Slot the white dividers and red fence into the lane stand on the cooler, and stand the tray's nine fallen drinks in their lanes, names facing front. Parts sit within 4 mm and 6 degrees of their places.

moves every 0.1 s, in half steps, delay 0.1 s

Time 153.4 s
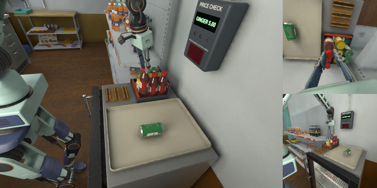C539 R509582400519597514442500581029e419479366

R498530500
R500526500
R500520500
R498512500
R498506500
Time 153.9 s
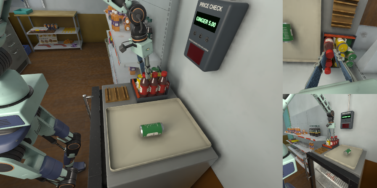C539 R509590400519597513442500581029e421481367

R500502500
hold
hold
R500502500500498500511
hold
hold
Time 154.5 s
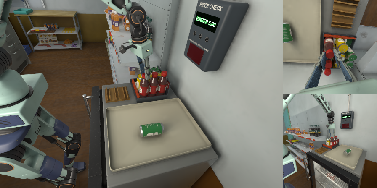C539 R509590400519597514441500581035e422481367

hold
R500488500
R500464500
R500456490500502502500
R503466474498506508500
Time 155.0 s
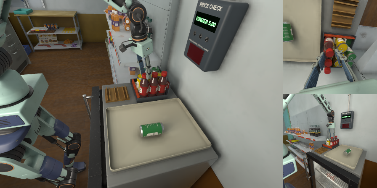C539 R509585400519597514441500581041e420480366

R510486450493512518500
R513508428489516524500
R515526413487518528525
R516536407485518529500
R516542403483520531500
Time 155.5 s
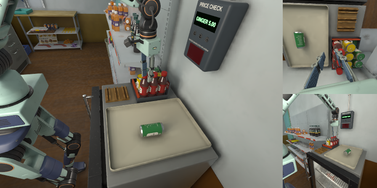C539 R511586382500600504453497588045e432488365

R516546405481522529500
R516548407479520527500
R516552407479518525500
R515554413481518523500
R513554420481516521500
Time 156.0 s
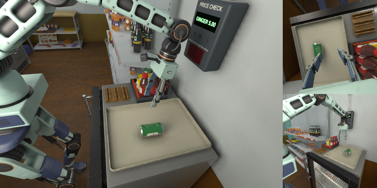C539 R516599356473596488470503595066e452512361

R510548438483512515500
R508542456488508510500
R503530472492504506500
R503522486
R502514496
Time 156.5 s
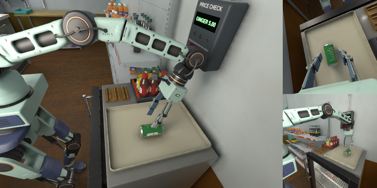C539 R518610343460590481478511597066e460529358

R500508500500500500500
R500504500
hold
hold
hold
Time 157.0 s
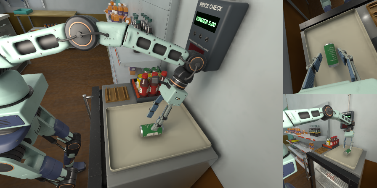C539 R518611343460590481478511597066e460530358

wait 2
R500522498
R500544496
R500552494
R500548494
R500536496
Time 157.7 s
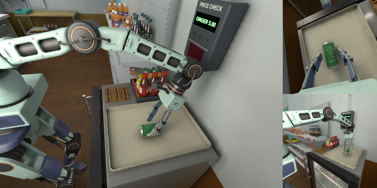C539 R518620342460590481478511597066e461535358

R500524498
R502514498
R500508498500500500479
hold
hold
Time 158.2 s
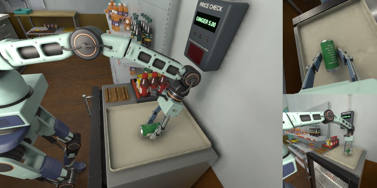C539 R518625341460590481478511597060e462537357

hold
hold
hold
R500496502
R498478506498502496504
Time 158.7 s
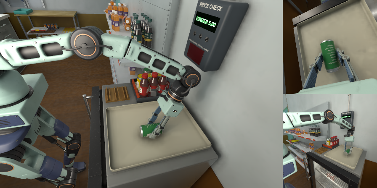C539 R518625341460590481478511597051e462537357

R496460510492506492500
R491454518481514481500
R485460527471522473500
R479462533465528463500
R475466535462532455500
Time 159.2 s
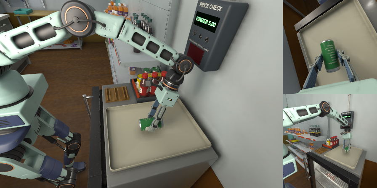C539 R515616346473591470494530595052e452514370

R473470537462534449500
R473476537464534447500e418452607
R475480537468532445500e418474609
R474482539470532441500
R475484537472530439500
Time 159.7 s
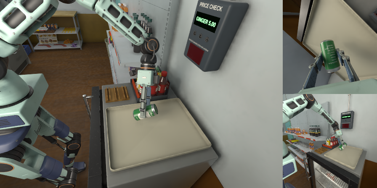C539 R508609356506583444544548576052e429502399

R475490537474528437500
R475498537478526435500
R475502537480524435500
R477510533484520437500
R481518529488514446500
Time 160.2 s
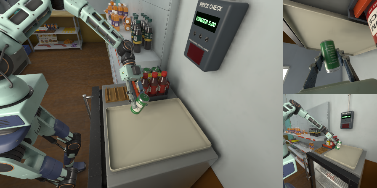C539 R501607366533557425583521552052e405520429

R485526519492508460500
R492530512495506476500
R496526506498502490500
R498520502500500496500
R498512500
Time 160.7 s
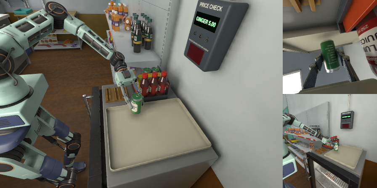C539 R499613370543541420588500547052e397537438

R500506500
R500502500
hold
hold
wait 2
R500508500
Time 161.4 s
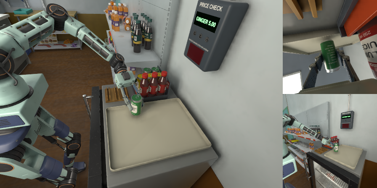C539 R499615370543542420588500547052e397537438

R500516500498500498500
R500516500
R500510502
R500506500
R500502500500500500515
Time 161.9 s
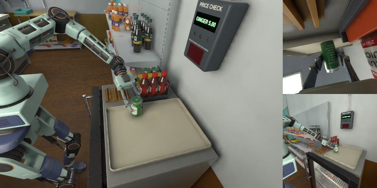C539 R499618370543541419588499547052e397541439

R500500500
hold
hold
R500500500502500502500
R500492500510496506500
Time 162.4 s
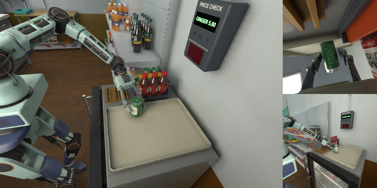C539 R499618370543541420588499547067e397540438

R500484498518488511500
R498478498527476517500
R498476498535466525500
R498476496535458531500
R500480496533452533500
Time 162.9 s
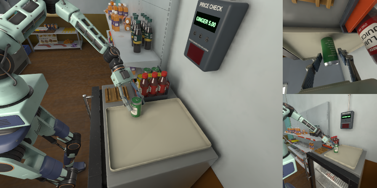C539 R498613369549568445574501568067e400508424

R500484498527454531500
R500488498523458529500
R500488500517458529500e548418344
R502488498513460527500e537444359
R502490500511462526500e535464371
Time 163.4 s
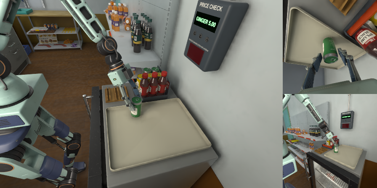C539 R498610369542589480539502592067e412481385

R502492500509460528500e532480387
R502494500509454530500e532494405
R500496500507450532500
R502496500505446534500
R502498500501450532500
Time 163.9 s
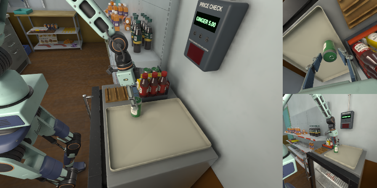C539 R498609369518598499495502600067e421480361

R502500500499460524500
R500502500499472516500
R500502500498484510500
R500500500498490506500
hold
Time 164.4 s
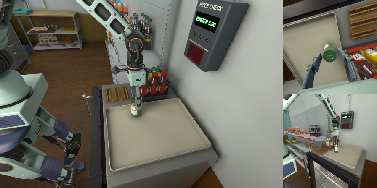C539 R499609369503600501471500596067e428484357

R500500498500498502500
hold
hold
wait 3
R500500500500500500478
hold
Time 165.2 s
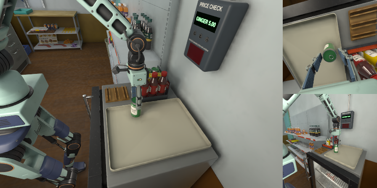C539 R499609369502600501470500595067e428485357

hold
hold
hold
hold
R498488504
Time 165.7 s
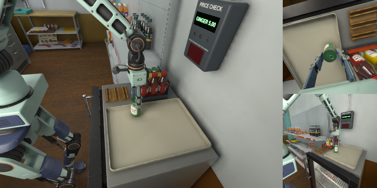C539 R499609369502600501470500595052e428485357

R496466510500504500504
R487448530500510500500
R472446557500520500500
R461452583500530500500
R458458600500536500500
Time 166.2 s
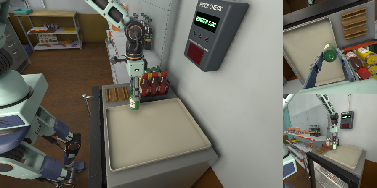C539 R494598378503600500482500598052e419479362

R462464611500538502500
R465470619500540502500
R473478619500542500500
R485486622500542500500
R506496616502538500500
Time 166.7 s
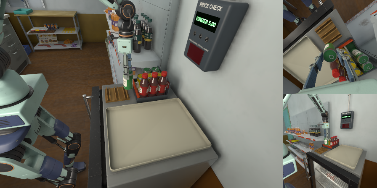C539 R485590409503600498519501598052e415480376

R530506609502532500500
R545514584502524498500
R552518554502514498500
R545516528502506498500
R532512509
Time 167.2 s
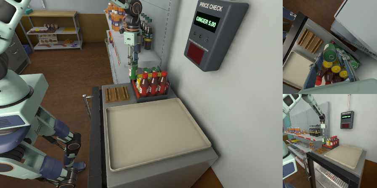C539 R495593432502600497541502591052e426492389

R518506503
R510500502
R504500502
hold
hold
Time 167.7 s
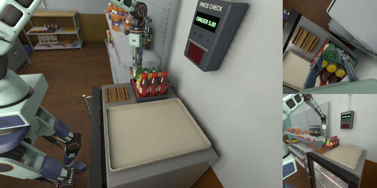C539 R499594433503600498541501591052e428494390

hold
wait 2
R506510500
R512520500
R510528500502502500500
R504530500
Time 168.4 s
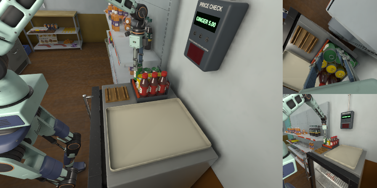C539 R500597433503600498541501591052e430496390

R500530500500500500500
R500528500
R500520500
R498512500
R498506500
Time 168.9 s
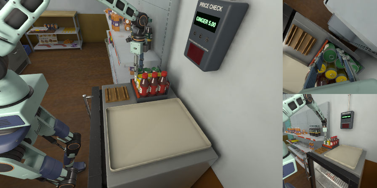C539 R501605433503600498542501591052e431499391

R500504500
hold
hold
hold
R500502500500500500510
R500502500500500500504
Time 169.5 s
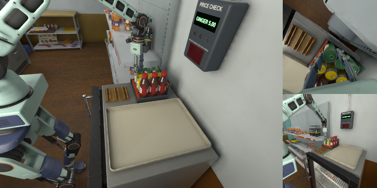C539 R501605433503600498542501591052e431499391

R500502500
hold
hold
hold
R500486500
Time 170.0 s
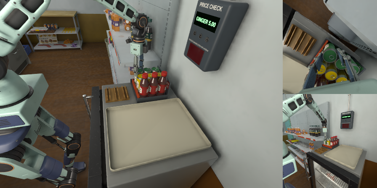C539 R501605433503600498542501591056e431499391

R500464500
R496444498500494496500
R488436492502486490500
R477436485503474482500
R467440477503460472500
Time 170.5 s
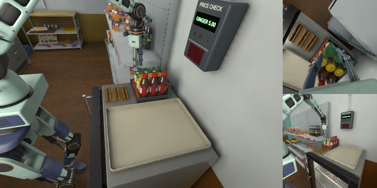C539 R498591432511599500531496595056e423488386

R459444472501452466540
R455446468497452464540
R455452470495456464540
R457460474493460468540
R461466476493468474537
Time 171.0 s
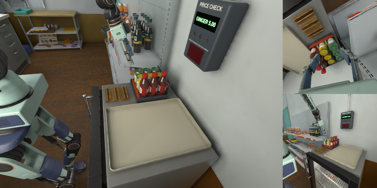C539 R486577424541591510486495599097e397471371

R467474483493480484500
R476482489494490492500
R484488493498496496500
R490494496
R494496498500500500500
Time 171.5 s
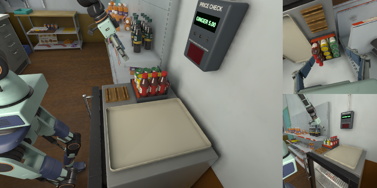C539 R480572421548587513475500597120e387468364

hold
hold
R500500500
hold
hold
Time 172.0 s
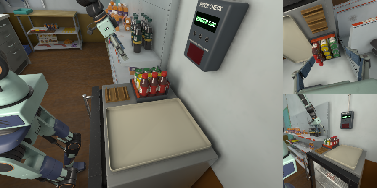C539 R480572421548587512475500597120e387468364

hold
hold
hold
hold
hold
